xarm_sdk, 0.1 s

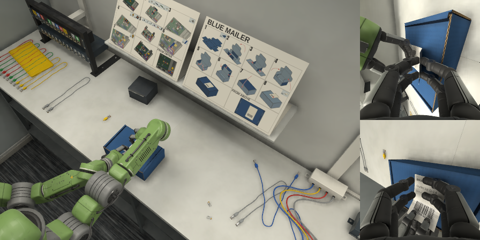R 645 -59 947, 1 53 -85, 11 -84 -53, 15, tips 19 -18 147, 18 13 145, -18 11 144, -18 -18 147. L 569 -71 955, 81 1 -59, -59 -1 -81, 0, tips 18 7 146, 18 -7 146, -18 -7 146, -18 6 146. Base. Camera 131 -666 2168, 48 35 -81, 58 -81 0
right.set_servo_cartesian([644.8, -59.4, 947.4, -148.2, -3.7, 4.9])
right.set_gripper_position(103)
right.move_thumb(18.6, -18.3, 146.7)
right.move_index(18.4, 13.0, 145.0)
right.move_middle(-18.4, 10.7, 144.0)
right.move_ring(-18.4, -18.3, 146.7)
left.set_servo_cartesian([568.7, -71.0, 955.3, -126.1, 0.0, -89.2])
left.set_gripper_position(0)
left.move_thumb(18.3, 6.9, 145.6)
left.move_index(18.4, -6.9, 146.3)
left.move_middle(-18.4, -6.9, 146.1)
left.move_ring(-18.4, 6.5, 146.2)
base.move(0.0, 0.0, 0.0)

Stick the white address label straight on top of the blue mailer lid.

right.set_servo_cartesian([643.4, -58.6, 937.3, -148.1, -3.4, 4.9])
right.set_gripper_position(201)
right.move_thumb(18.6, -18.4, 146.8)
right.move_index(18.4, 28.0, 149.0)
right.move_middle(-18.4, 32.7, 151.0)
right.move_ring(-18.4, -18.5, 146.6)
left.set_servo_cartesian([570.3, -70.9, 958.5, -126.9, 0.1, -89.2])
left.move_thumb(17.3, 6.9, 145.6)
left.move_index(18.4, -5.9, 146.3)
left.move_middle(-18.4, -6.9, 145.1)
left.move_ring(-18.4, 5.5, 146.2)
